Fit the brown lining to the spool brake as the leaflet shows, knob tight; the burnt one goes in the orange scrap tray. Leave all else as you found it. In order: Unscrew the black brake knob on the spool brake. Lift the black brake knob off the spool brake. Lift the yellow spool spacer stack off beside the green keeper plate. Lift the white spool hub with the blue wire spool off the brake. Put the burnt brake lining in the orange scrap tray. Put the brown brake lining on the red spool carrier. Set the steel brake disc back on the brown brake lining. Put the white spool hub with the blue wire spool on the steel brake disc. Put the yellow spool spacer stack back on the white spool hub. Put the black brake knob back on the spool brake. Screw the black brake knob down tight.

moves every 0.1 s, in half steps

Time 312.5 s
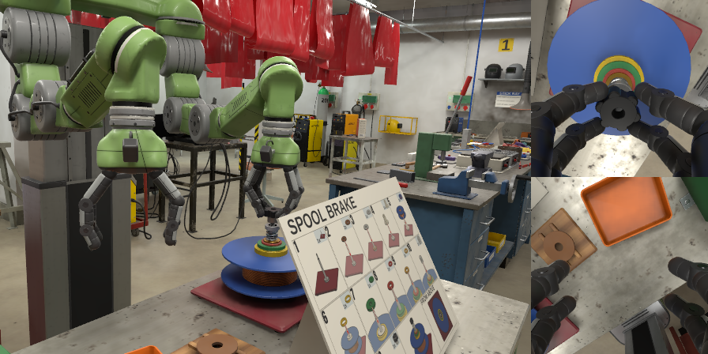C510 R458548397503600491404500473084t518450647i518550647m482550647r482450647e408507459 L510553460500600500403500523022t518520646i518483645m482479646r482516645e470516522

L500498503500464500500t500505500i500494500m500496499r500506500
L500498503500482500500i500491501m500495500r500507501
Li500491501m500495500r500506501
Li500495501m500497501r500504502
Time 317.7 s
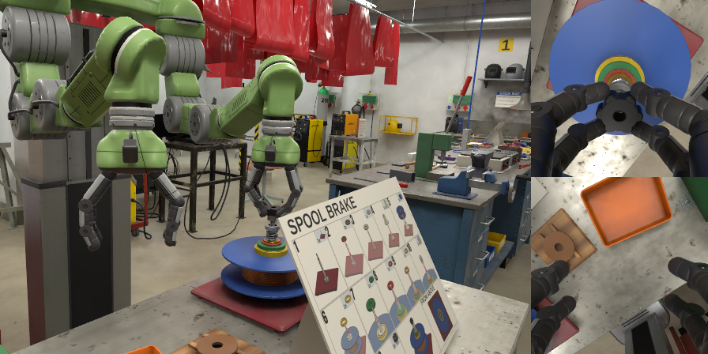C510 R458548397503600491404500473084t518450647i518550647m482550647r482450647e408506459 L510552459501600500402501519017t519516645i518484645m482482646r482517645e470515522

L498492504
L499490506500498500500
L499488506
hold
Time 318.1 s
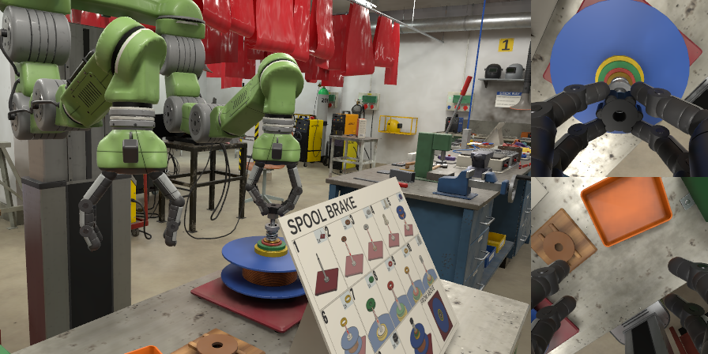C510 R458548397503600491404500473084t518450647i518550647m482550647r482450647e408506459 L510551459500600500400500505017t519516645i518484645m482482646r482517645e471515522

hold
hold
L496482505
L498466507500502500500
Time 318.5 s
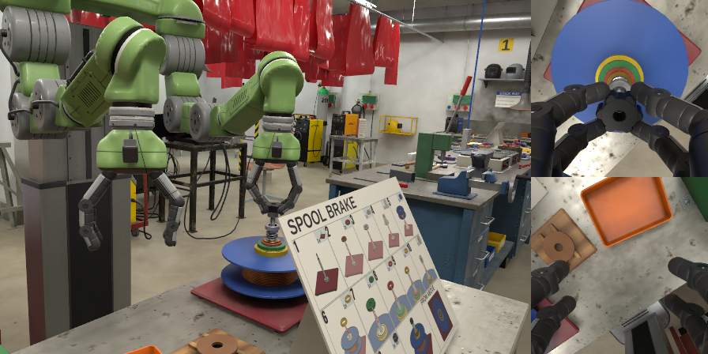C510 R458548397503600491404500473084t518450647i518550647m482550647r482450647e408506459 L510550460500600500400500505017t519516645i518484645m482482646r482517645e471514522

L500456520500506500500
L503460535500514500500t499497499i501505498m501509497r501492497
L505478558500522500500i501506498m501509497r501491497
L508500576501530502500t499496498i501508497m501511496r501489496
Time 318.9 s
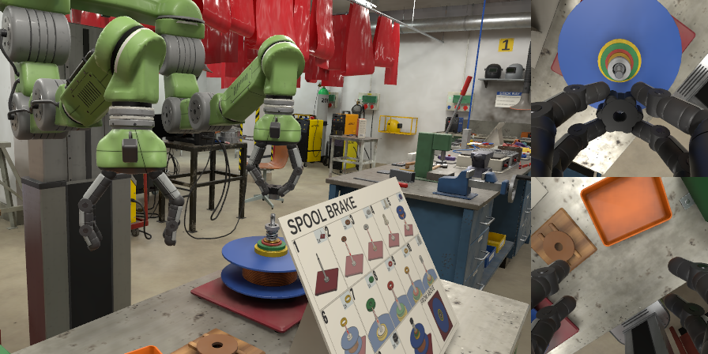C510 R458548397503600491404500473084t518450647i518550647m482550647r482450647e408506459 L510542466501600499401501515017t519517646i518484645m482482646r482518645e469508527

L509520580503536500500t499494498i501509497m501513495r501487495
L509536580503538500500t500493498m501513495r501487495
Re502502499 L507550574501538502500i501509497m501513495r501487495e482524553
L506560570501536502500i501509497m501513495r501487495e479530550
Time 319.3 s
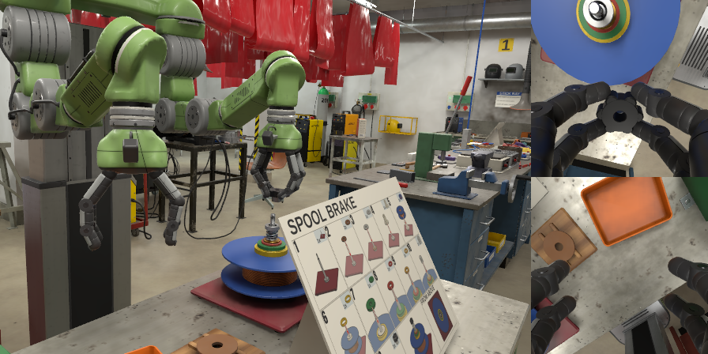C510 R458548397503600491404500473084t518450647i518550647m482550647r482450647e408506459 L512549483500600499409500540017t519517646i518484645m482482645r482518645e466513539

L506564565502536499500i501509496m501513495r501487495e479534545
Re503500498 L506566565502536499500i501509496m501513495r501487495e479538543
L507564564500536500500
L509564566500536500500
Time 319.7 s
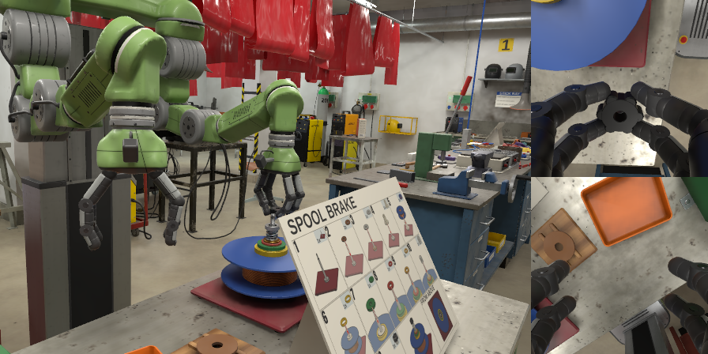C510 R458548397503600491404500473084t518450647i518550647m482550647r482450647e408506459 L514563496500600499423501563017t519517646i518484645m482482645r482518645e461521549

L506566562502536499500
L504568556502534499500
L502574540501524502500
L501576524500510500500
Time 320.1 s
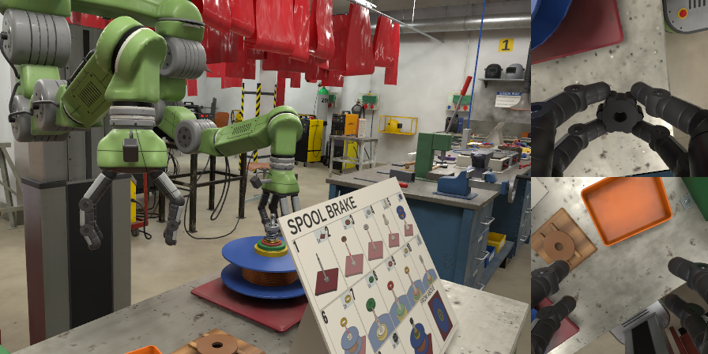C510 R458548397503600491404500473084t518450647i518550647m482550647r482450647e408506459 L515576507500600499438501579017t519517646i518484644m482482645r482518645e456528556

L500570510
L500558503
L498540501500502500500
L497522502t499495498i501507498m501510497r501490496e500502500
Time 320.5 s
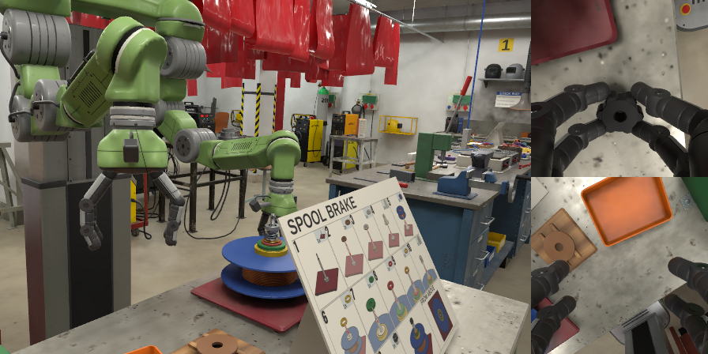C510 R458548397503600491404500473084t518450647i518550647m482550647r482450647e408506459 L516592509500600500441500581017t519517646i518484644m482482645r482518645e455534557

L498508501t500498499i500502499m500503499r500496499
L498502501t500501500i500499500m500499500r500501500
Lt500501500i500499500m500499500r500501500
Lt500502500i500499500m500499500r500502500
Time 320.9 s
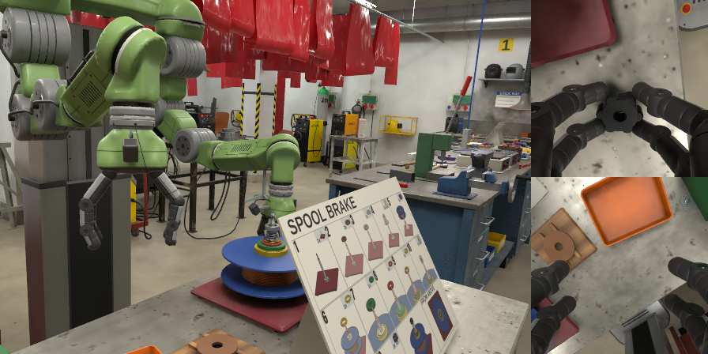C510 R458548397503600491404500473084t518450647i518550647m482550647r482450647e408506459 L516593509500600500441500581020t519518646i518483645m482481646r482519646e455533557

Lt500502500i500498500m500498500r500502500
Lt500507500i500494500m500494500r500506500
Lt500508500i500492501m500493500r500507500
Li500492501
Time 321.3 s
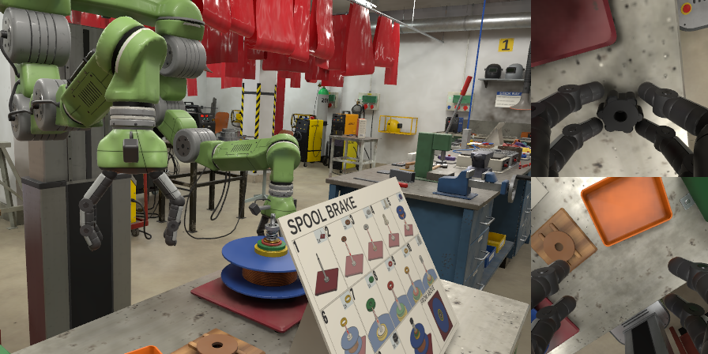C510 R458548397503600491404500473084t518450647i518550647m482550647r482450647e408506459 L516593509500600500441500581031t519525646i518478645m482476646r482524646e455533557

Lt500503501r500504501
L498496501i500497501m500498501e500488500
L498484501
L498468501
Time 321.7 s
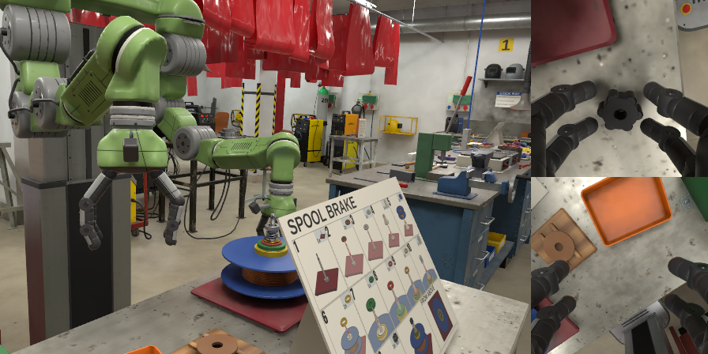C510 R458548397503600491404500473084t518450647i518550647m482550647r482450647e408505459 L516591509500600500441500581039t519528647i518473646m482472647r482528647e455531557

L498442501
L498418497t500503500i500498500m500498500r500502500
L497414485500510500500t500504500i500496500m500497500r500503500
L494422472500524500500t500502500i500498500m500498500r500502500
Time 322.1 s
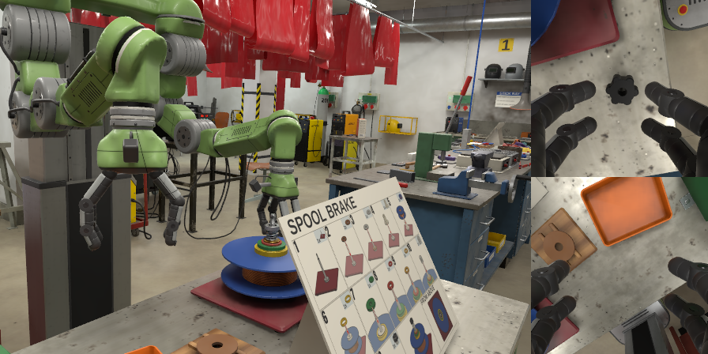C510 R458548397503600491404500473084t518450647i518550647m482550647r482450647e408506459 L516579508500600499442501581042t519529647i518472647m482471647r482529647e456526556

L494430462503532500500t500505500i500494500m500494500r500506500
L493434453503534500500t500502500i500498500m500498500r500502500e522466466
L492438449500534500500t500507500i500493500m500493500r500507500e523472463
L493440446498534501500t500502500i500498500m500498500r500502500e524474462
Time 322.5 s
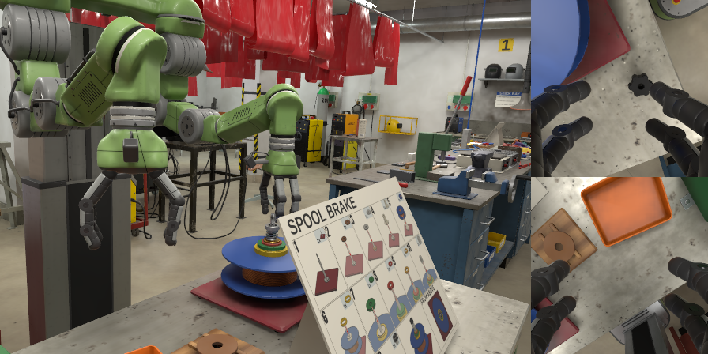C510 R458548397503600491404500473084t518450647i518550647m482550647r482450647e408505459 L514562497501600500465500594051t519534647i518467647m482467647r482533647e460519550

Re502500499 L493440446500536500500t500507500i500493500m500493500r500507500e525466459
Re502502499 L493442446500536500500t500502500i500497500m500498500r500502500e522464456
L491448444500534500500t500507500i500493500m500493500r500507500
L491458440498534501500t500502500i500498500m500497500r500502500
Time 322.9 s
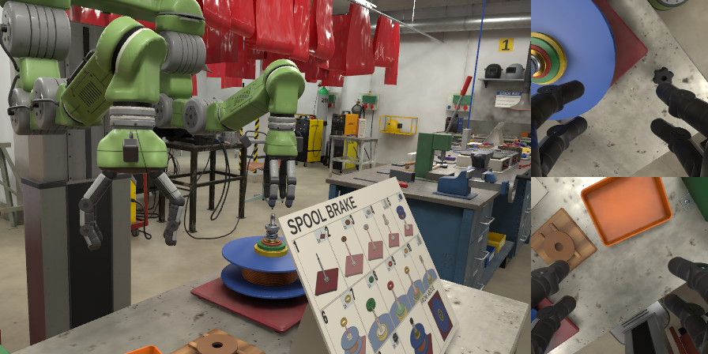C510 R458548397503600491404500473084t518450647i518550647m482550647r482450647e408506459 L513551485500600500491500600062t519539647i518461647m482462647r482539647e465511541

L490468433498536501500t500507500i500493500m500492500r500507500
L490478428500536500500t500502500i500497500m500497500r500503500
L490488425499534498500t500506500i500493500m500494500r500507500
L491494427497532500500
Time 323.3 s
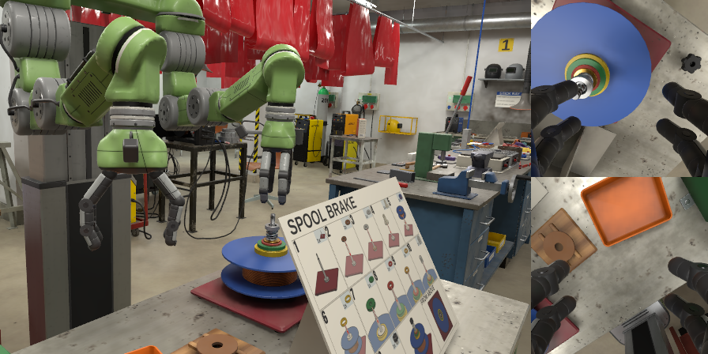C510 R458548397503600491404500473084t518450647i518550647m482550647r482450647e408506459 L511546469500600501517499599073t519545647i518456647m482456647r482544647e468505530

L492496442497528500500
L494498462497518500500
L495500484497510500500
hold
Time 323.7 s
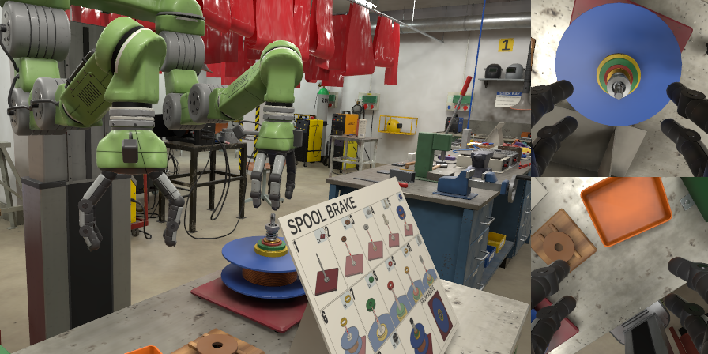C510 R458548397503600491404500473084t518450647i518550647m482550647r482450647e407506459 L510546460500600500532500595080t519548647i518452647m482453647r482548647e470503523

hold
L501498504
L500500503
L501516502
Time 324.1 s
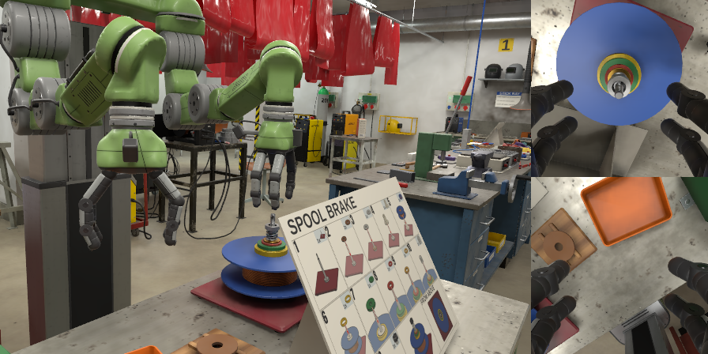C510 R458548397503600491404500473084t518450647i518550647m482550647r482450647e408506459 L510545460500600500532500595080t519548647i518452647m482453647r482548647e470503523

L500534503t500499500i500501500
L500562503t500495500i500506500m500506500r500494500
L500584503t500498500i500502500m500501500r500498500
L502588503t500495500i500508500m500507500r500492500
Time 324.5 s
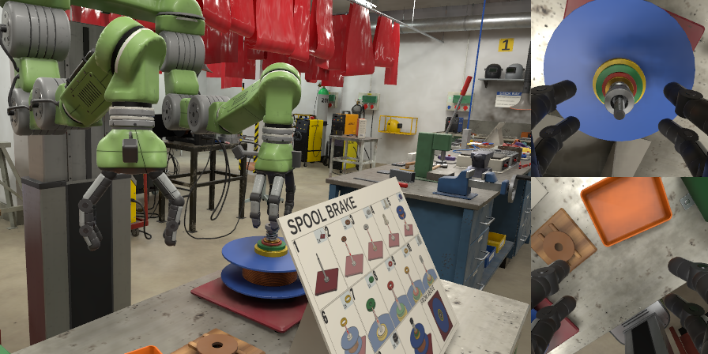C510 R458548397503600491404500473084t518450647i518550647m482550647r482450647e408506459 L510558460500600500532500595074t519545647i518455647m482456647r482545647e469511524

L502574503t500501500i500499500m500498500r500501500
L500552503i500498500
L500530503499502498500t500498500i500503500m500502500r500498500
L500512503t500496500r500495500
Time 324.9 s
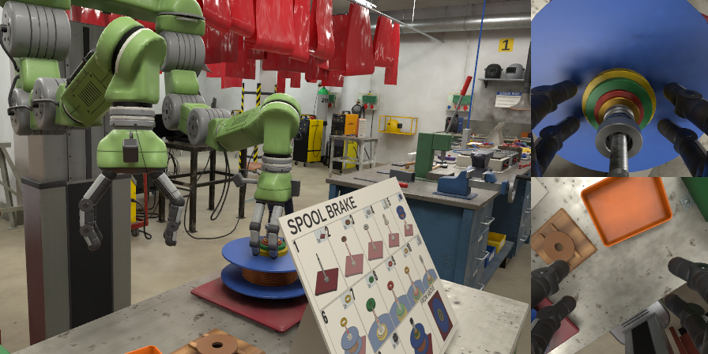C510 R458548397503600491404500473084t518450647i518550647m482550647r482450647e408506459 L510570460500600500533500595073t519545647i518456647m482455647r482544647e469518525

Lt500493500i500507500m500507500r500493500
L498502504500498500500t500490500i500510500m500511500r500490500
Lt500494500i500505500m500511500r500495500
Lt500495500i500505500m500505500r500495500
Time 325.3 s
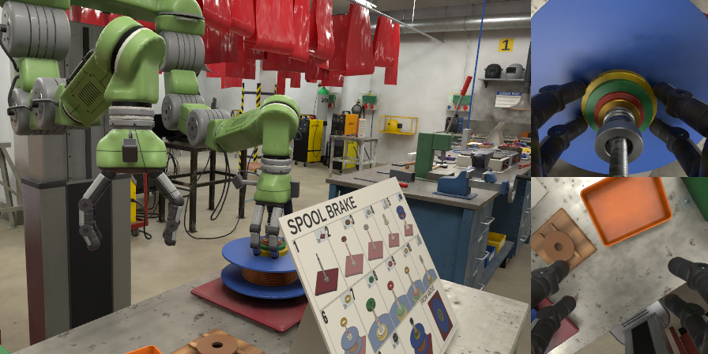C510 R458548397503600491404500473084t518450647i518550647m482550647r482450647e408506459 L510570460500600500532500595057t519536647i518463647m482464647r482536647e469518525

Lt500496499i500504499m500504499r500496499
Lt500489497i500514497m500513497r500486497
Lt500483495i500524494m500523494r500477494
L500498503t500481495i500527493m500527493r500475493
L500490503r500476494
L500478503
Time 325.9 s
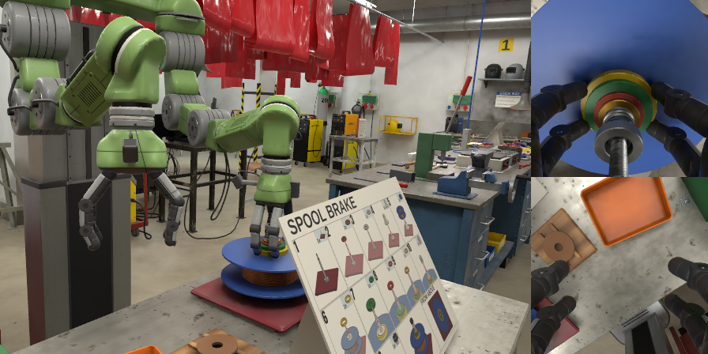C510 R458548397503600491404500473084t518450647i518550647m482550647r482450647e408506459 L510570460500600500532500595053t519534646i518465646m482466646r482533646e469518525

L500456503
L498438504
L497420502
L498414504
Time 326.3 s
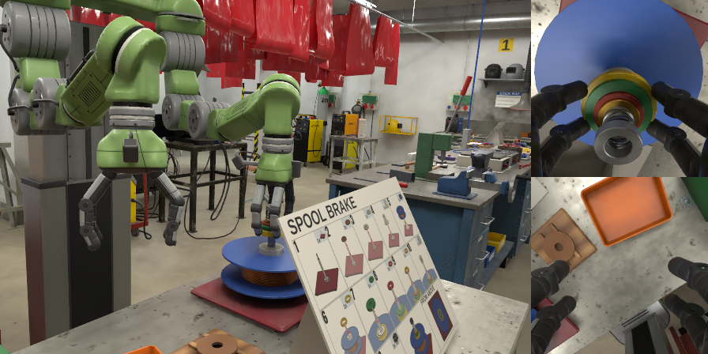C510 R458548397503600491404500473084t518450647i518550647m482550647r482450647e408506459 L510558460500600500532500595053t520534646i518465646m482466646r482533646e469513524

L502424506
L504442512
L509464528501508502500
L516484548500516500500
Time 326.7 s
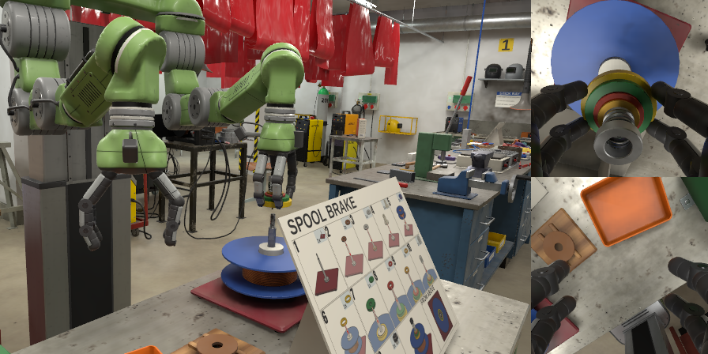C510 R458548397503600491404500473084t518450647i518550647m482550647r482450647e408506459 L511546461500600499533500594053t519534646i518465646m482466646r482533646e470505525

L521498569500524500500
L526508585500528500500
L527522591501532502500
L527536591503532500500
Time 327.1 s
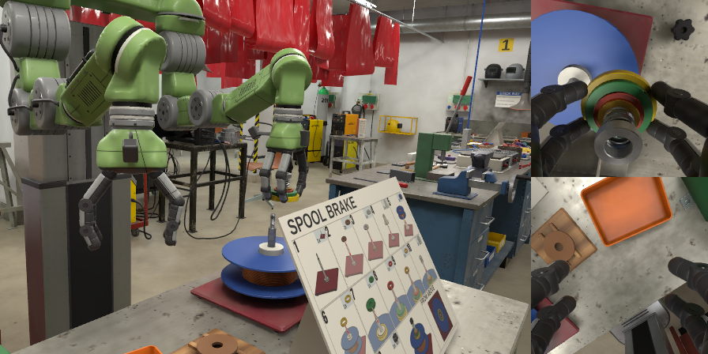C510 R458548397503600491404500473084t518450647i518550647m482550647r482450647e408506459 L516547476500600499550501587053t519534646i518465646m482466646r482533646e468507536

L528548586502532499500
L526558580502532499500e490538544
L525562578503532500500e490538540
L524560579503532500500
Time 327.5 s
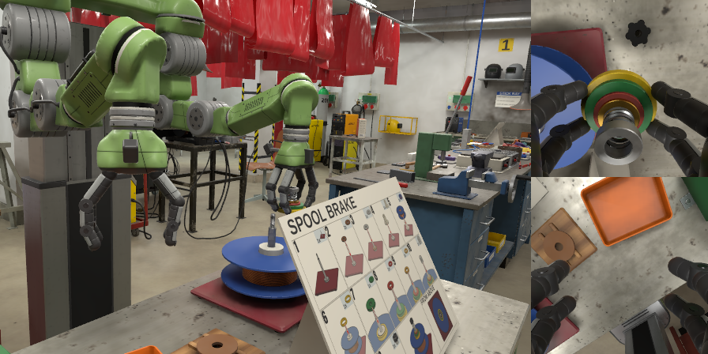C510 R458548397503600491404500473084t518450647i518550647m482550647r482450647e408506459 L522560496500600499571500570053t519534646i518465646m482466646r482533646e466515547

L522558578500532500500
L522560578500532500500
L524560579502532499500
L524558577502530499500
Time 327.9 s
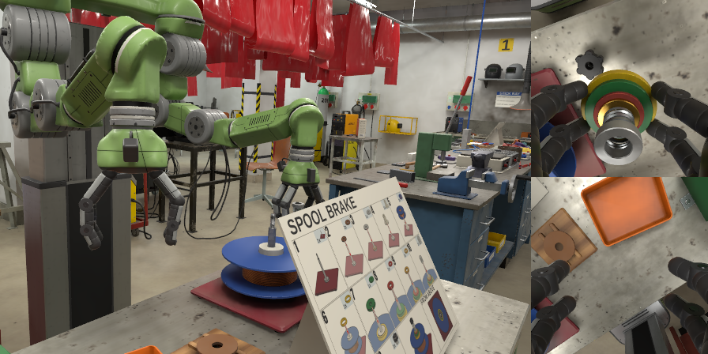C510 R458548397503600491404500473084t518450647i518550647m482550647r482450647e408506459 L528573513500600499586501551053t520534646i518465646m482466646r482533646e463520554

L523558575502530499500
L522556571502528499500
L517550557500524497500
L510544540499518498500
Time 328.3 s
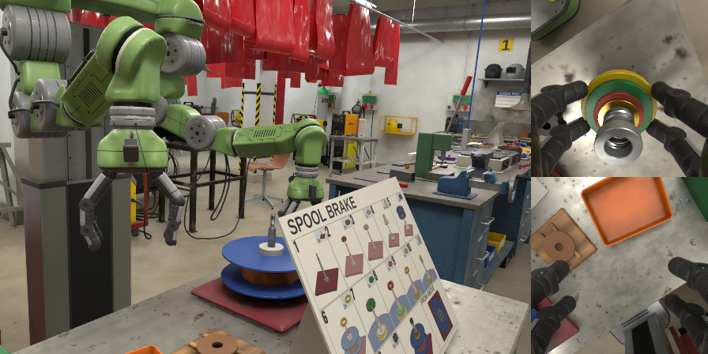C510 R458548397503600491404500473084t518450647i518550647m482550647r482450647e408506459 L533585527500600500595500532053t520534646i518465646m482466646r482533646e462525559

L504542522
L502540509502502499500
L498530501502502499500
L497520500t499487497i501520496m501519496r501482496
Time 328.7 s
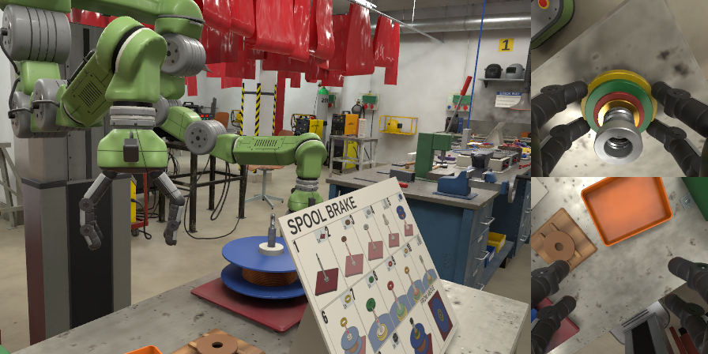C510 R458548397503600491404500473084t518450647i518550647m482550647r482450647e408506459 L534593530500600500596500528053t519534646i518465646m482466646r482533646e462528560

L498510501t500496499i500507499m500507499r500494499
Lt500501500i500499500m500499500r500501500
Lt500501500i500499500m500499500r500501500
Lt500501500i500498500m500498500r500501500
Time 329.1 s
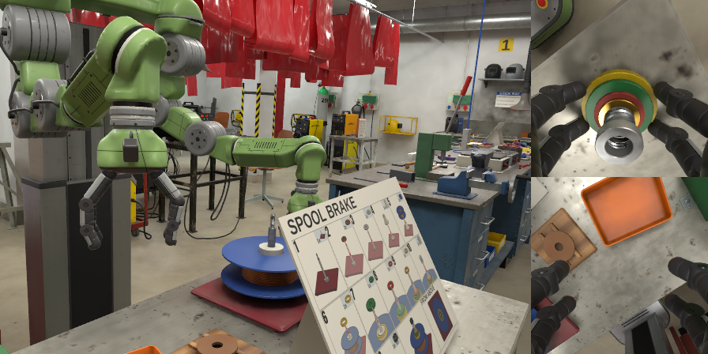C510 R458548397503600491404500473084t518450647i518550647m482550647r482450647e408506459 L534595530500600500596500527056t520536646i518464646m482465646r482535646e462528560

L498500501500498500500t500501500i500498500m500498500r500501500
Lt500505500i500494500m500494500r500506500
Lt499512500i500487500m500487500r500514500
Lt499513500i500483500m500483500r500519500
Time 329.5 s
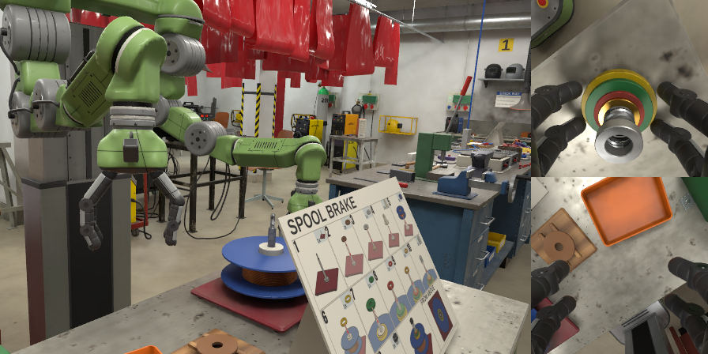C510 R458548397503600491404500473084t518450647i518550647m482550647r482450647e408506459 L534595530500600500596500528068t519542646i518458646m482459646r482540646e463528560

Li500484500m500484500r500517500
Lt500503500i500492499m500489499r500512499
Li500501500
Li500505500m500501500r500501500
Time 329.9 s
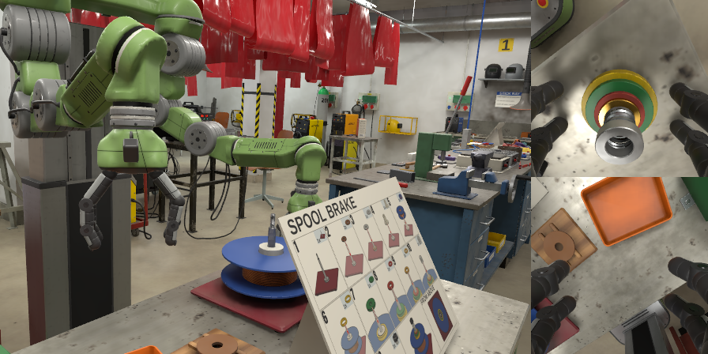C510 R458548397503600491404500473084t518450647i518550647m482550647r482450647e408506459 L534595530500600500596500528089t519550646i518445646m482443646r482557646e462528560

Li500506501m500506501r500495501
Li500505501m500507501r500493501
Li500504500
Li500504500r500495500
hold
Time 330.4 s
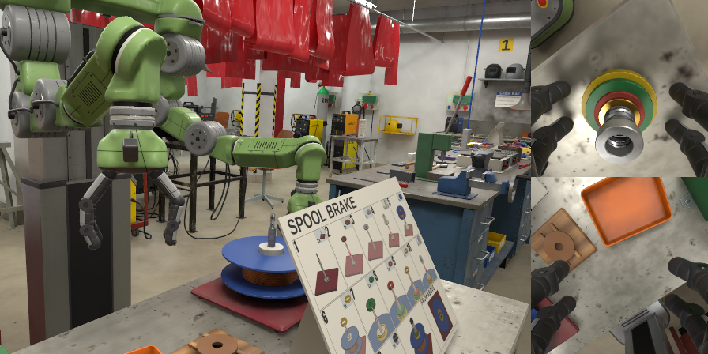C510 R458548397503600491404500473084t518450647i518550647m482550647r482450647e408506459 L534595530500600500596500528084t519550646i518450646m482449647r482552647e463528560

Li500500501r500497500
L497492500i500499500m500502500
L497476500i500498500
L500448500m500501500r500501500
